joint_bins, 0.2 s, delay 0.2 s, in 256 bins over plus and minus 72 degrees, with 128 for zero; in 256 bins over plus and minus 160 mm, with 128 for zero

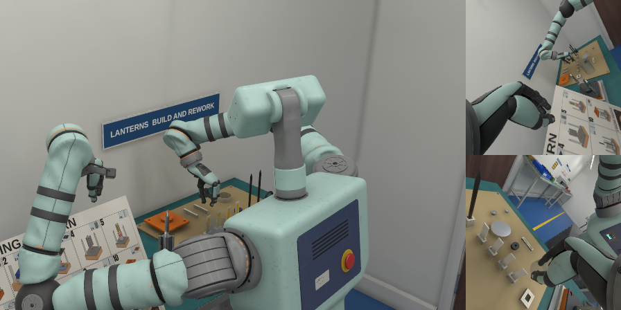R joints 103 56 -101 76 -100 130 -16, 491 -256 119, 0 0 -100, -100 -7 0, 6, tips 13 25 105, 13 52 105, 5 37 62. L joints 60 52 8 123 139 -132 59, 426 199 324, 10 -14 -99, -58 80 -17, 9, tips 13 -29 105, 18 -50 105, 4 -50 106. Torso joints 201. Base. Camera -573 1013 957, 57 -73 -39, -78 -63 5

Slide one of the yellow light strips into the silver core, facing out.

126 128 129 128 128 126 130 22 128 128 128 128 128 128 128 128 128 128 128 128 128 128 128 128 26 128 128 128 128 128 128 128 128 128 128 128 128 128
